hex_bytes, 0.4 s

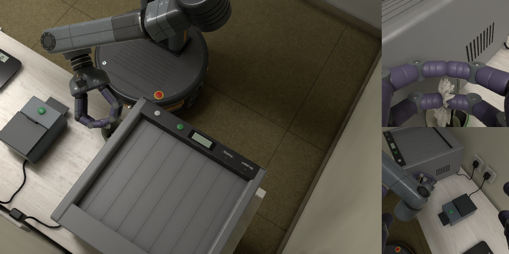R -438 744 678, 38 61 -69, -86 -3 -51, 151, tips 22 -87 176, 22 87 176, -22 87 176, -22 -87 176. L -176 1103 445, 36 44 -82, -92 28 -26, 0, tips 22 7 156, 22 -5 157, -22 -10 155, -22 9 154. Camera 1273, 6 92 38, 100 -6 0

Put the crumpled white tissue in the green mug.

8008008008008008000008008008008008008008008008008008008006DF81B8AC800800800FFF800800800800800800800800800800800800
